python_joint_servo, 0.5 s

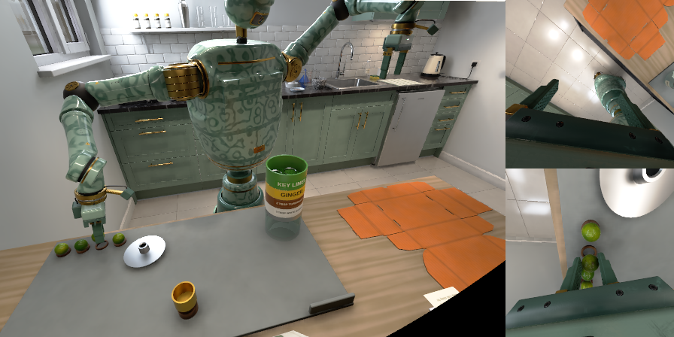R joints 102 129 -123 116 -141 79 -106, 134 -601 875, -2 -18 -98, 99 -17 1, 30. L joints -8 135 18 96 164 -102 49, 424 392 1232, 0 0 -100, 0 -100 0, 110. Torso joints 357. Base. Camera 781 -557 1366, -66 55 -51, 64 77 -2
right.servo_j([1.780, 2.247, -2.149, 2.030, -2.457, 1.382, -1.854])
right.gripper.move(0.030)
left.servo_j([-0.148, 2.353, 0.315, 1.680, 2.863, -1.772, 0.851])
left.gripper.move(0.110)
torso.move(0.357)
base.move(0.000, 0.000, 0.000)

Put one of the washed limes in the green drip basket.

right.servo_j([1.689, 2.170, -1.871, 2.248, -2.440, 1.649, -1.852])
right.gripper.move(0.029)
left.servo_j([-0.149, 2.354, 0.315, 1.679, 2.863, -1.771, 0.851])
